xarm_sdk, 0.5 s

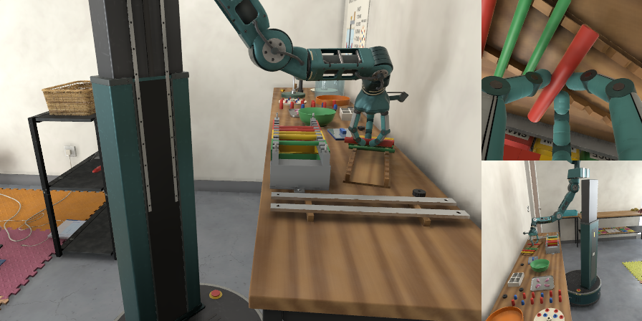R 313 452 61, -5 11 -99, 43 -90 -12, 17, tips 0 -22 152, 12 7 150, -13 7 150. Base. Camera 770 -504 355, -67 66 -33, 70 71 -1
arm.set_servo_cartesian([312.6, 451.8, 60.9, -172.9, 0.0, 25.4])
arm.set_gripper_position(100)
arm.move_thumb(0.0, -22.0, 152.2)
arm.move_index(12.5, 7.2, 149.8)
arm.move_middle(-12.7, 7.3, 149.9)
base.move(0.0, 0.0, 0.0)

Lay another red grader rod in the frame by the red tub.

arm.set_servo_cartesian([212.2, 415.3, 116.5, -184.2, 0.1, 32.4])
arm.set_gripper_position(12)
arm.move_thumb(0.0, -10.5, 147.3)
arm.move_index(4.5, 2.5, 145.4)
arm.move_middle(-4.4, 2.5, 145.4)
